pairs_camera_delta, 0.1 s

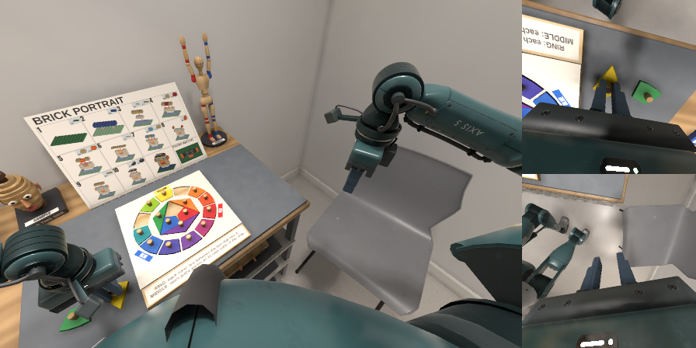R 205 18 445, 0 71 70, 51 -60 61, 28. L -331 264 435, 0 72 70, -79 43 -43, 11. Base. Camera 532, 0 -71 -71

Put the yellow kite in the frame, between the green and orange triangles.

L: position x=+1 y=-13 z=-6 rotation rx=+0.0 ry=-2.5 rz=-2.5 grip=-11
